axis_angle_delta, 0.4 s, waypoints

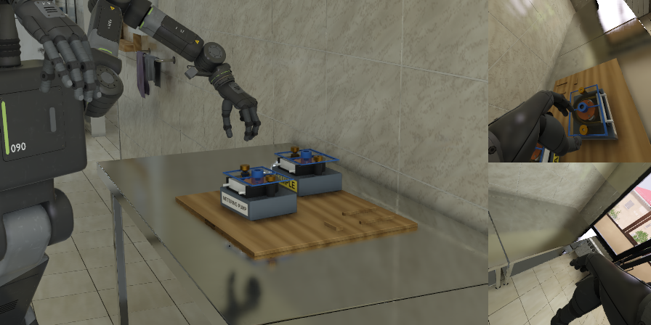R 461 -199 452, 0 0 -100, 100 0 0, 96, tips 15 -12 123, 21 106 124, 4 106 125, -13 107 122, -28 104 102. L 122 602 206, 1 0 -100, -100 -4 -1, 48, tips 14 -15 124, 24 -78 126, 6 -77 125, -10 -39 64, -22 -39 58. Camera 1436 -937 616, -63 74 -23, 77 64 -2

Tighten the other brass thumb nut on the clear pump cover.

right position: -0.1 0.2 0.1
left position: -0.5 -1.7 0.9; rotation: -0.72 -0.25 -0.64 0.7; gripper: 4.8; thumb: 0.0 0.0 0.0; index: 0.0 -0.1 0.0; middle: 0.0 0.0 0.0; ring: 0.0 -0.1 0.1; little: 0.0 0.0 0.1
